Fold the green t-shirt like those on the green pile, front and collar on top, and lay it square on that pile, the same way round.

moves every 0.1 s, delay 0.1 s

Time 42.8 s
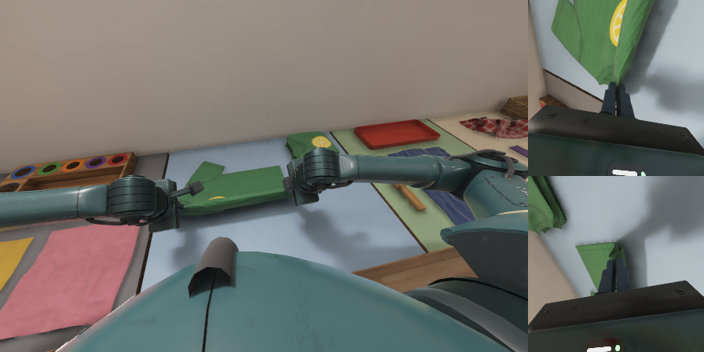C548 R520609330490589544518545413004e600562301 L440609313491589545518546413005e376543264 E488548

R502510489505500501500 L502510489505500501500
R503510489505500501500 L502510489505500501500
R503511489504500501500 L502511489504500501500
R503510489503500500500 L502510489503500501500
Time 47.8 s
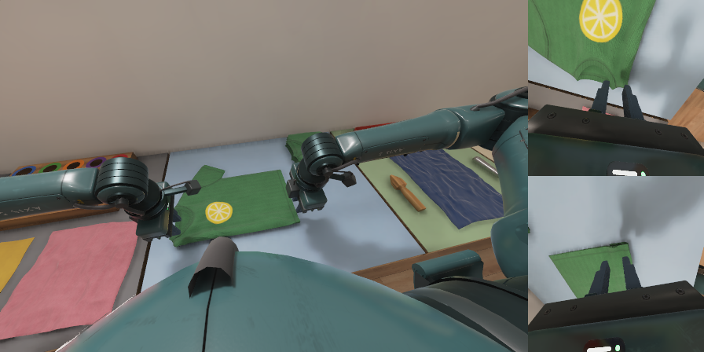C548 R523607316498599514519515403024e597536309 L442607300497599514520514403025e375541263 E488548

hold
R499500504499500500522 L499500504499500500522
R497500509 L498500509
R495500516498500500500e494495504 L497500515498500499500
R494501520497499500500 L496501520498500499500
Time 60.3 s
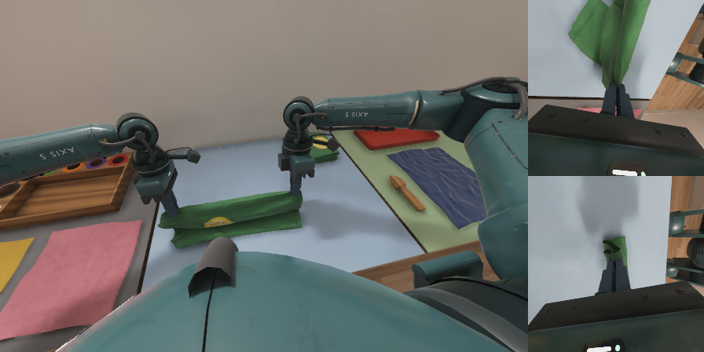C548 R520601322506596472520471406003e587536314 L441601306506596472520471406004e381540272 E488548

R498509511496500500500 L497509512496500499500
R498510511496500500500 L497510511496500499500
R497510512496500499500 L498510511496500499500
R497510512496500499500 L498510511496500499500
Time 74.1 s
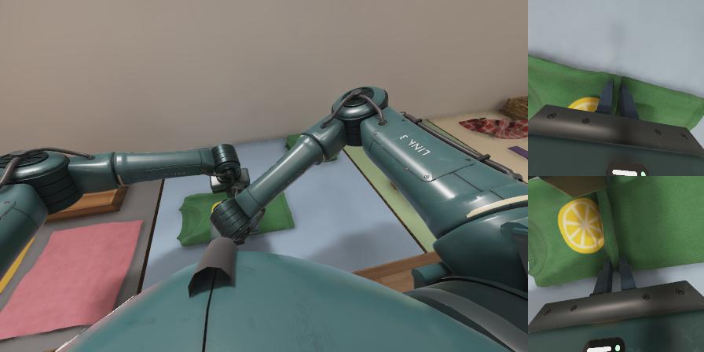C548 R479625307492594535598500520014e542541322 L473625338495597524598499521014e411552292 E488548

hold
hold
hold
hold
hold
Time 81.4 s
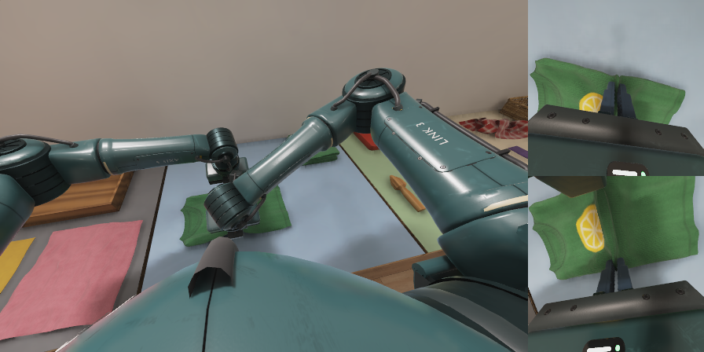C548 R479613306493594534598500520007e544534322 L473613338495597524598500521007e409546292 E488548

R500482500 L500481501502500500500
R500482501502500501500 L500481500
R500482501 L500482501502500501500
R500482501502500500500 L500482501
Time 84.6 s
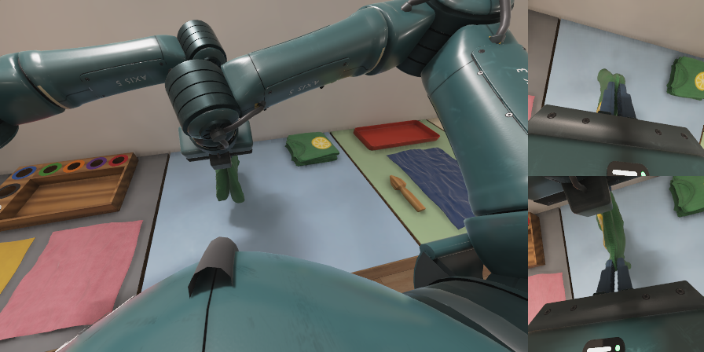C548 R476568324489584553598500520007e552509317 L469568355491589544598500520007e410523292 E488548

hold
hold
hold
hold
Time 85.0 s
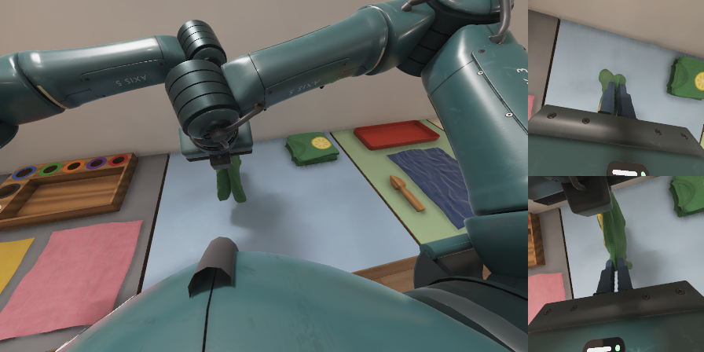C548 R476568324489584553598500520007e552509317 L469568355491589544598500520007e410523292 E488548

hold
hold
hold
hold
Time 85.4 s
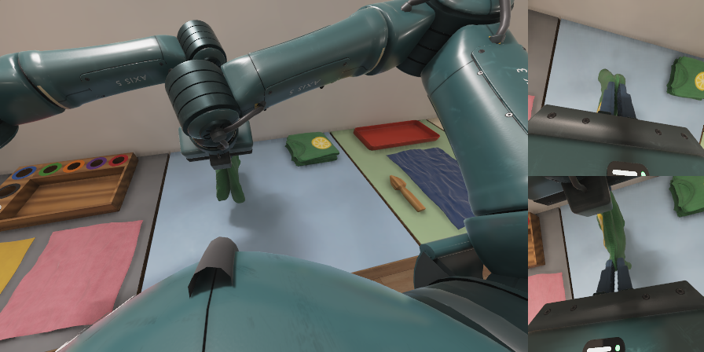C548 R476568324489584553598500520007e552509317 L469568355491589544598500520007e410523292 E488548

hold
hold
hold
B500498499
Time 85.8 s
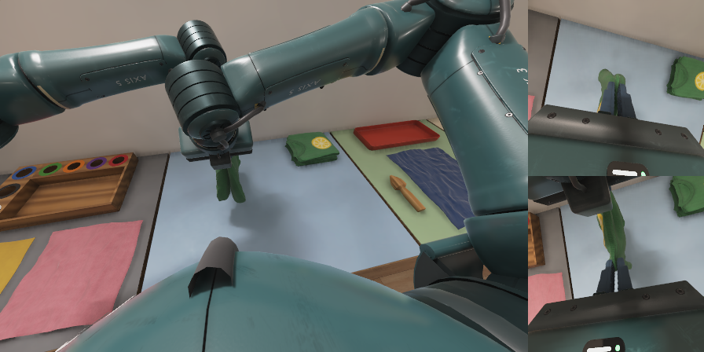C548 R476568324489584553598500520007e552509317 L469568355491589544598500520007e410523292 E488548

B501495498
B501491498
B501488497
L500500500 B502485496
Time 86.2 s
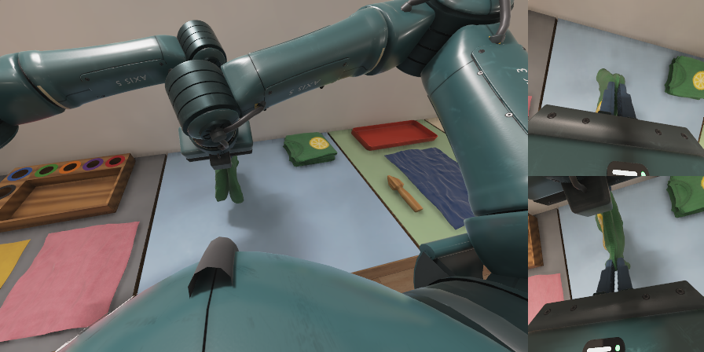C548 R476568324489584553598500520007e552509317 L469568355491589544598500520007e409523291 E488548

B502482495
B503479494
B503476493
B503474492
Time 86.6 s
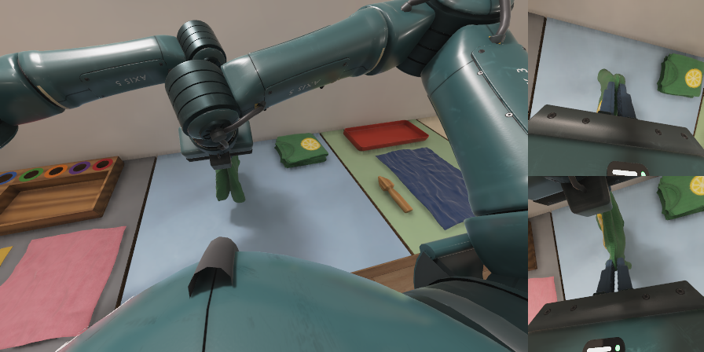C548 R476568324489584553598500520007e551509317 L469568355491589545598500520007e409523291 E488548

B503472492
B503469491
B504467491
B504466490
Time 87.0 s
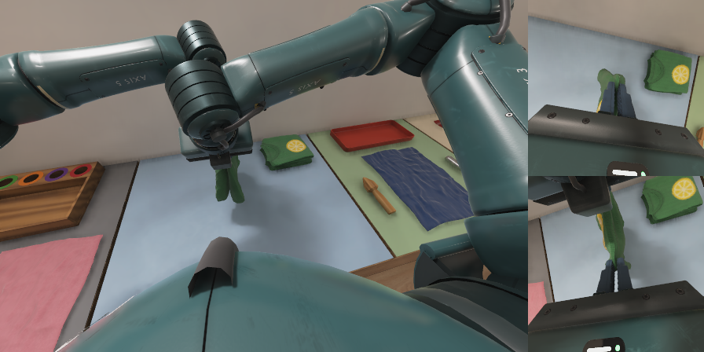C548 R476568324489584553598500520007e550509317 L469568355491589544598500520007e408523291 E488548

B504464490
B504463489
B504462489
B504461489
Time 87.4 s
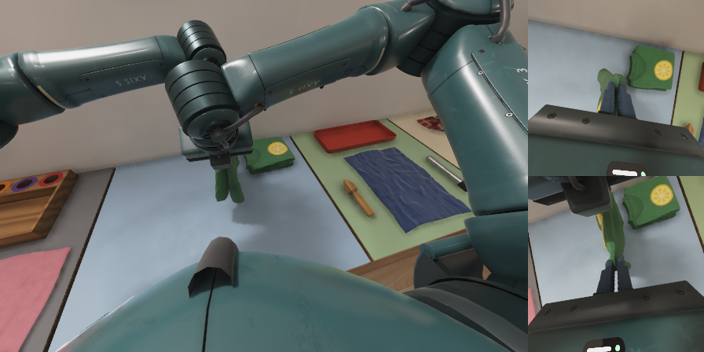C548 R476568324489584553598500520007e550509317 L469568355491589544598500520007e408523291 E488548

B504461489
B505460489
B505460489
B505460489
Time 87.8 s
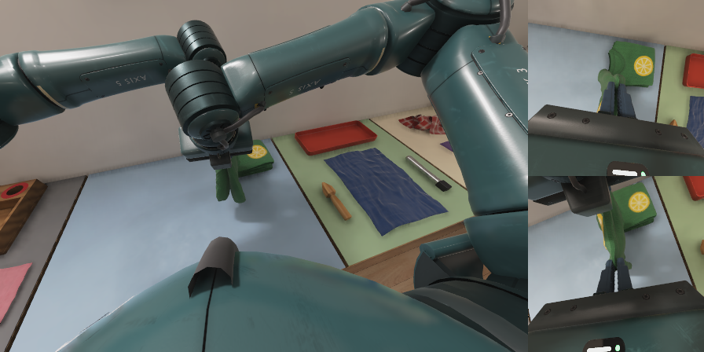C548 R476568324489584553598500520007e550509317 L469568355491589544598500520007e408523291 E488548

B504460488
B504461489
B504462489
B504464490
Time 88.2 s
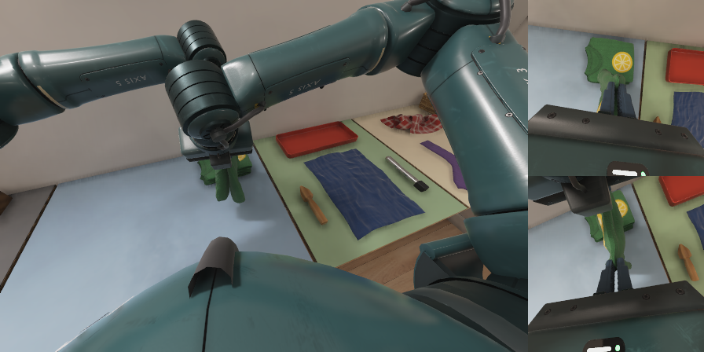C548 R476568324489584553598500520007e550509317 L469568355490589544598500520007e408523291 E488548

B504466490
B504467490
B504468491
B503471492
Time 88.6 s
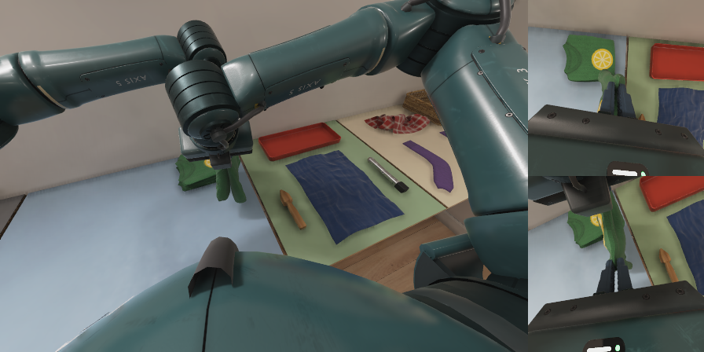C548 R476568324489584553598500520007e550509317 L469568355491589544598500520007e408523291 E488548

B503473492
B503476493
B502479494
B502482495
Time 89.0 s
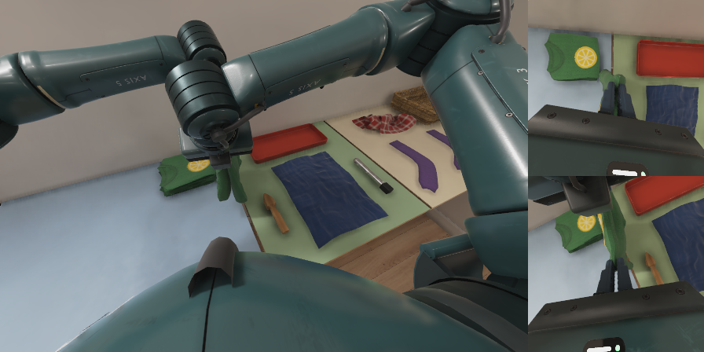C548 R476568324489584553598500520007e551509317 L469568355490589544598500520007e409523291 E488548

B502484495
B502487496
B501490497
B500494499
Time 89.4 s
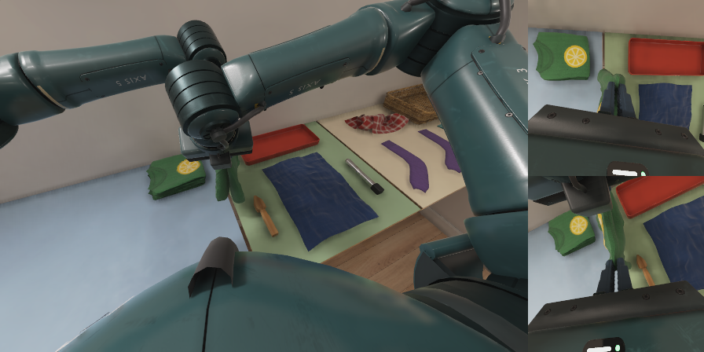C548 R476568324489584553598500520007e552509317 L469568355490589544598500520007e409523291 E488548

B500497499
hold
hold
hold
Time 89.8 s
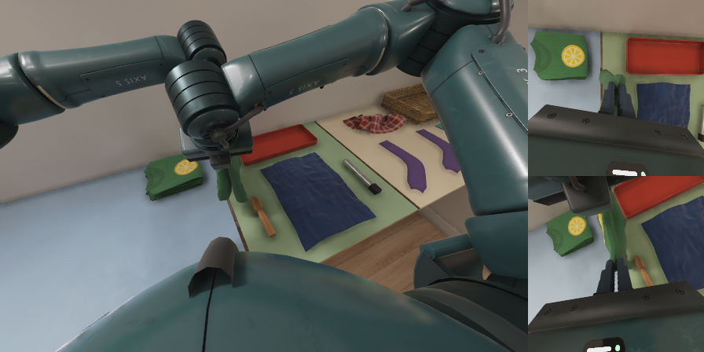C548 R476568324489584553598500520007e552509317 L469568355491589544598500520007e410523292 E488548

hold
hold
hold
hold
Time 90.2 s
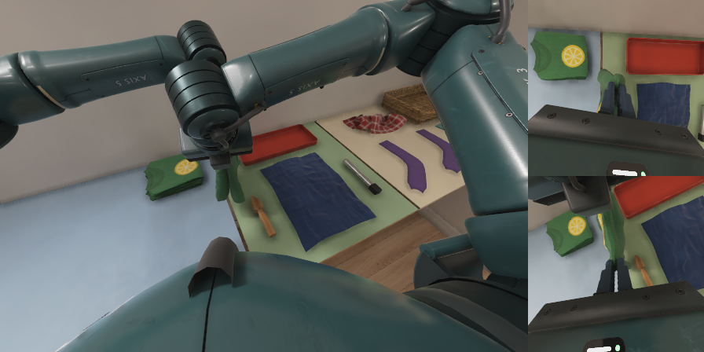C548 R476568324489584553598500520007e552509317 L469568355491589544598500520007e410523292 E488548

hold
hold
hold
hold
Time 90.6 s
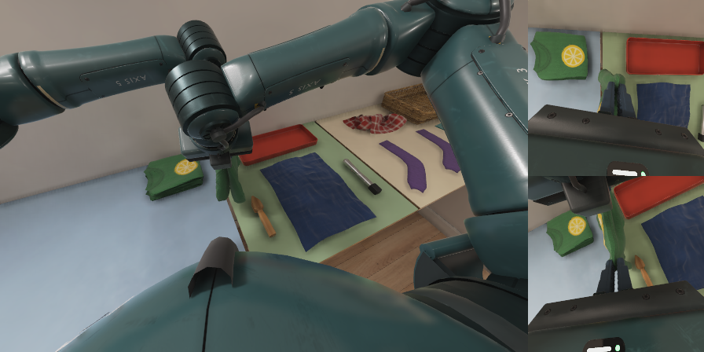C548 R476568324489584553598500520007e552509317 L469568355491589544598500520007e410523292 E488548

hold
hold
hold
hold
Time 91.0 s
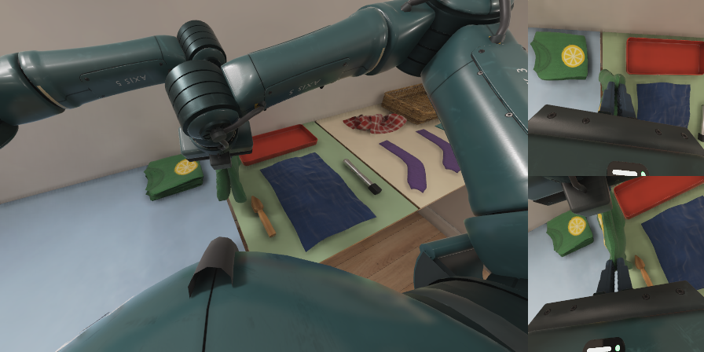C548 R476568324489584553598500520007e552509317 L469568355491589544598500520007e410523292 E488548

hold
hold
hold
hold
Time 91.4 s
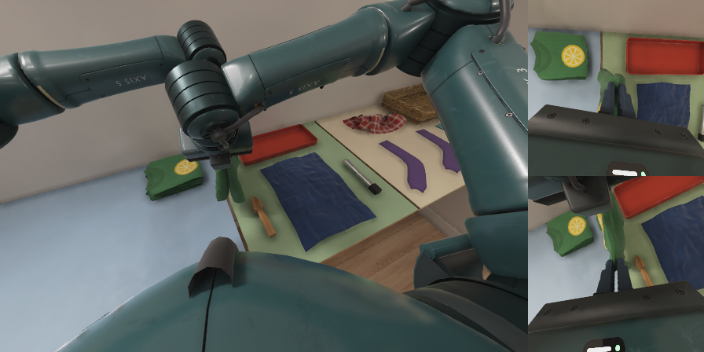C548 R476568324489584553598500520007e552509317 L469568355491589544598500520007e410523292 E488548

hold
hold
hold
R497500501 L496500501
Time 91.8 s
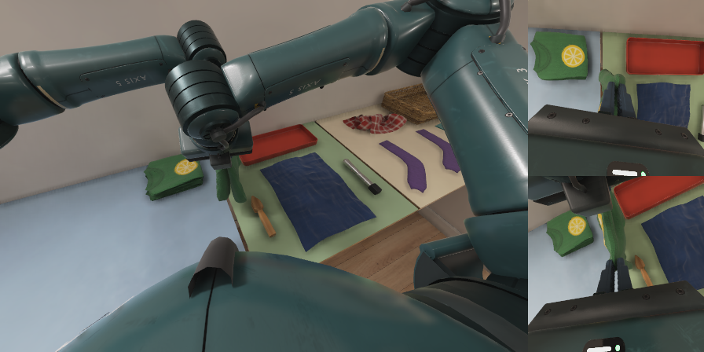C548 R476568324489584553598500520007e552509317 L469568355491589544598500520007e410523292 E488548

R494499502500499501500 L492499502500499501500
R489499504500498502500 L486499503500498502500
R486499505501498503500 L482499503501498503500
R482499506501498504500 L478499504501498504500
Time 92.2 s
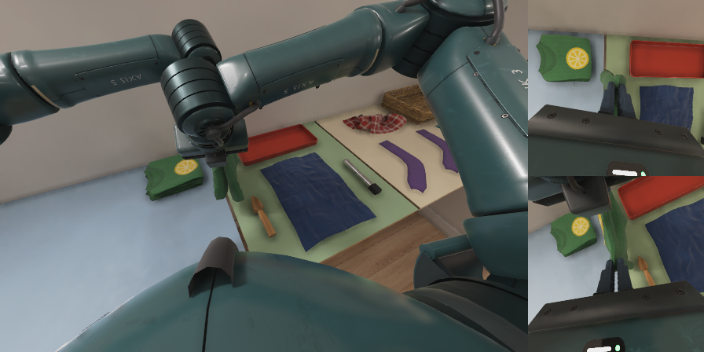C548 R473568325486584553598502522007e551510318 L465568356488589544597502522007e409523291 E488548

R479498506501497504500 L475498504501497504500
R479498506500497504500 L474498505500497504500
R478499506500497504500 L474499504500497504500
R478499506501497504500 L474499504501497504500
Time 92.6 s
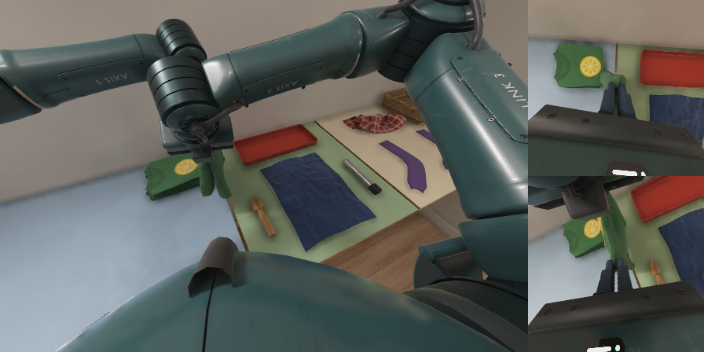C548 R464567328479582553596507526007e547511318 L454567358481588545596508526007e405523289 E488548

R478499505501497504500 L474499504501497504500
R478499505501497505500 L473498504501497504500
R478499504501497505500 L474498504500497504500
R477499504501497504500 L474499504500496504500
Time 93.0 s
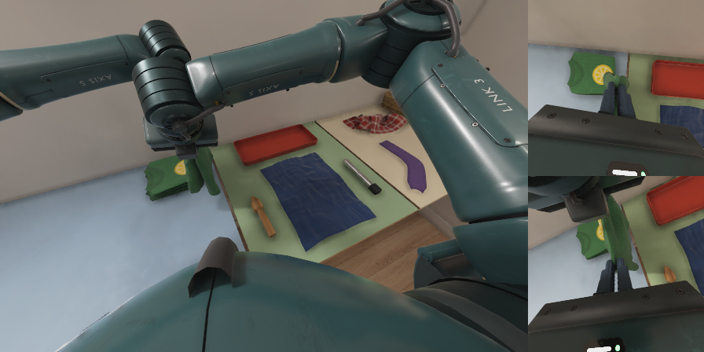C548 R454567330472580553594513530007e543513318 L443567360474586545594513530007e401522287 E488548

R477499504501497504500 L474499503501497504500
R477499504500497504500 L473499503501497504500
R477499504500496504500 L474499503501497504500
R477499504501496504500 L474499503501497505500
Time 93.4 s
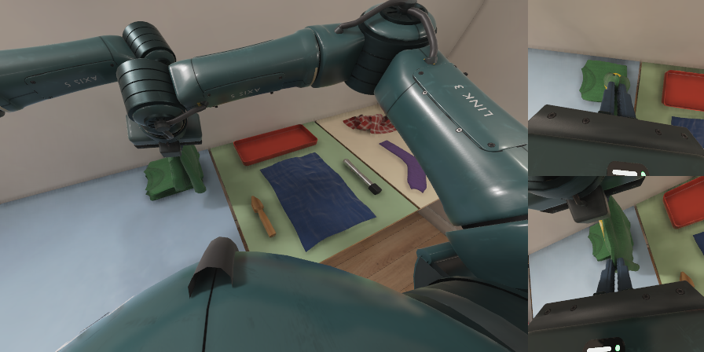C548 R445566332465578552592518535007e537515318 L432566362467584544592518535007e397522284 E488548

R477499504501497504500 L474500502501497505500
R476499503501497505500 L474500502500497504500
R476499503501497505500 L474499502500497504500
R477499503501497504500 L475499503501497504500
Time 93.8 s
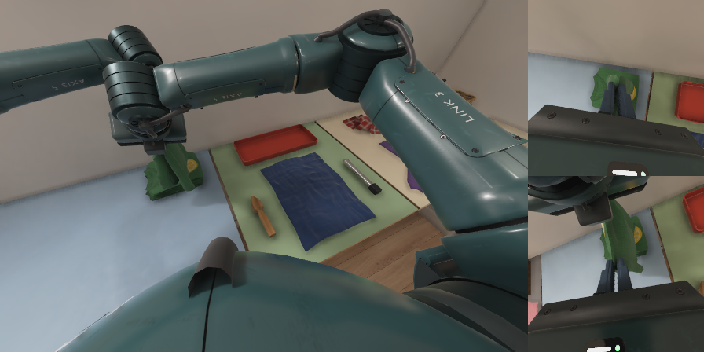C548 R434566333458575551589523539007e532518317 L421566363460581543589523539007e394522282 E488548

R476499503500498504500 L474499502501497504500
R475500502500499505500 L474500502500498504500
R476500502500500505500 L475501502499500505500
R477501502499500505500 L474501501499500505500e494497494
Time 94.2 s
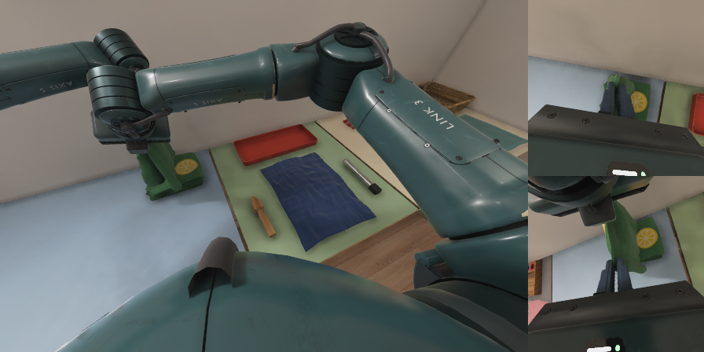C548 R424566335452572551587528542007e525520316 L410566364454578542586528542007e391523280 E488548

R475501501499500505500 L474501501499500505500
R474502501499500505500 L475502501499501504500
R474502500499501505500 L474503500499501504500
R474502500499501505500 L474503500500500505500
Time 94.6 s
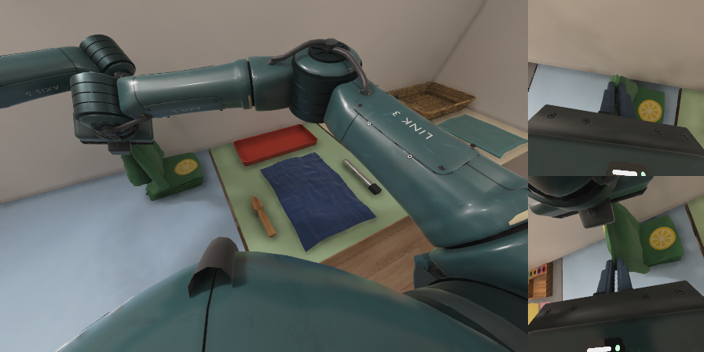C548 R413567336448569550585535541007e518524313 L399567364449576541585534541007e388522277 E488548

R474503500499500505500 L475502501500500505500
R477503500500500504500 L478503500499500504500
R480502500500500503500 L480503500499501504500
R485501500500500503500 L485502500
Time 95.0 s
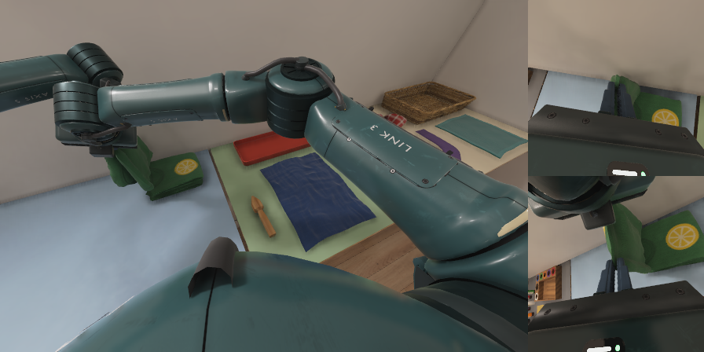C548 R403568336444566549583540540007e509527309 L389568365445573541582540540007e386523275 E488548

R490501500 L490501500500500502500
R495501500 L495500500
R498500500500500501500
L500500500
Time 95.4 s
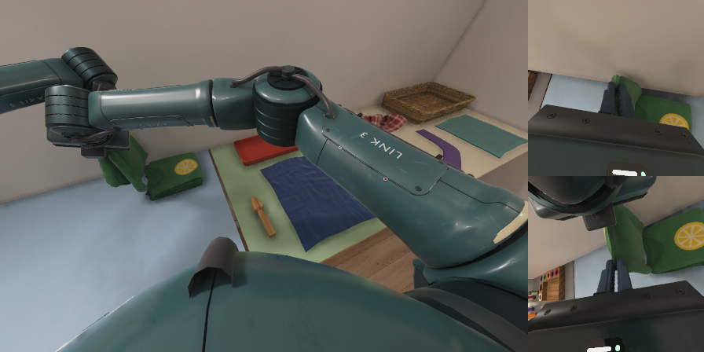C548 R399569336443565549582542540007e505529306 L385568365443571541582542540007e384524274 E488548

hold
hold
hold
hold
